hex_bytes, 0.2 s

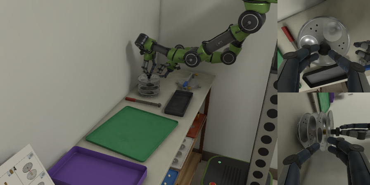R 165 850 1988, -69 26 -67, -19 -97 -18, 16, tips 0 -17 146, 12 16 146, -12 16 147. L 85 801 1909, 0 100 0, 75 0 66, 19, tips 0 18 146, 12 -18 147, -12 -18 146. Base. Camera 964, 1 45 89, 100 -2 0

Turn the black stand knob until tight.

806804802800800800DEE8008008008008008008008008007FA8007FD800800800DA2800800800800800800800800800800800800
